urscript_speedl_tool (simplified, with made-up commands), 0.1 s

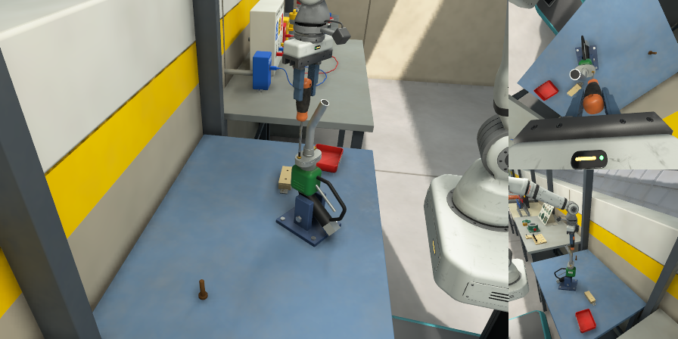R 115 347 847, -1 100 0, -74 0 -67, 33. Base. Camera 744, 0 55 84, 100 0 0

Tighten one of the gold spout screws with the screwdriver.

speedl(in_tool([0.012, -0.004, -0.009, -0.04, -0.04, 1.45]), a=5)
rq_move(201)
set_base([0.000, 0.000, 0.00])
